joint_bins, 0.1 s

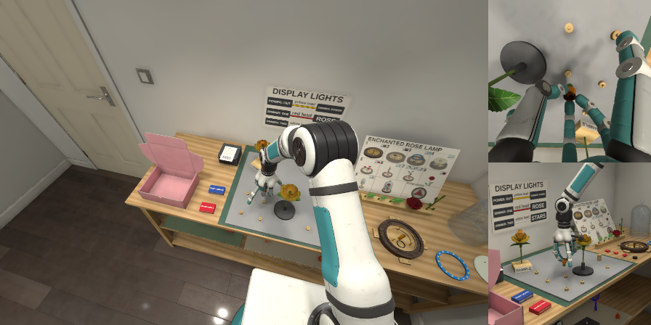R joints -25 49 95 0 36 -12, 575 236 110, 0 0 -100, 80 60 0, 19, tips 0 -17 147, 100 -32 139, 11 14 146, -10 14 147, -101 -33 140. Torso joints 793. Base. Camera 19 207 937, 64 16 -75, 24 -97 0

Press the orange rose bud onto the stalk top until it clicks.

130 120 129 128 135 123 7 128 128 128 127 128 129 128 128 128 128 128 128 128 128 128 128 128 128 128
